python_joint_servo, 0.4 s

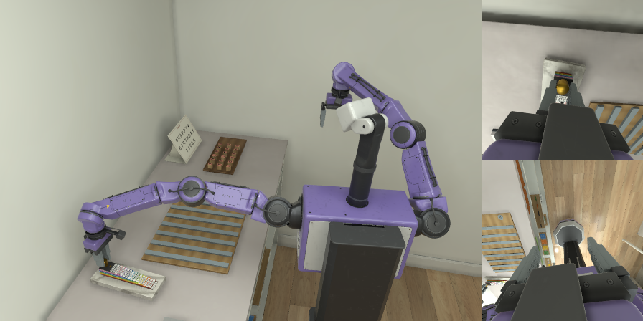R joints 146 -11 47 44 31 -132 89, 489 30 1268, 0 0 -100, 0 -100 0, 94. L joints 148 75 -108 37 79 -94 -6, -8 851 930, 0 0 -100, 97 -23 0, 25. Torso joints 729. Base. Camera -972 280 1998, 84 7 -54, 9 -100 1
right.servo_j([2.555, -0.192, 0.813, 0.761, 0.533, -2.301, 1.550])
right.gripper.move(0.094)
left.servo_j([2.575, 1.315, -1.880, 0.650, 1.380, -1.641, -0.100])
left.gripper.move(0.025)
torso.move(0.729)
base.move(0.000, 0.000, 0.000)

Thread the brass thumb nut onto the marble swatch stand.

right.servo_j([2.552, -0.195, 0.813, 0.755, 0.536, -2.305, 1.553])
left.servo_j([2.569, 1.326, -1.866, 0.641, 1.371, -1.630, -0.100])
left.gripper.move(0.019)
